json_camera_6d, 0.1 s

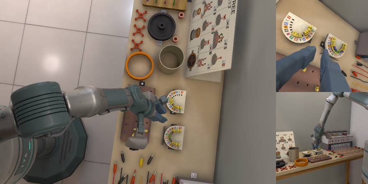R 94 102 1200, 49 33 80, -1 93 -38, 17. Base. Camera 1301, 1 -13 -99
{"arm": {"position": [0.094, 0.102, 1.200], "rotation": [0.869, -0.183, -0.459, -0.005, 0.926, -0.378], "gripper": 0.017}, "base": [0.000, 0.000, 0.000]}

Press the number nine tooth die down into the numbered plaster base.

{"arm": {"position": [0.079, 0.113, 1.200], "rotation": [0.861, -0.088, -0.502, -0.156, 0.892, -0.425], "gripper": 0.017}, "base": [0.000, 0.000, 0.000]}
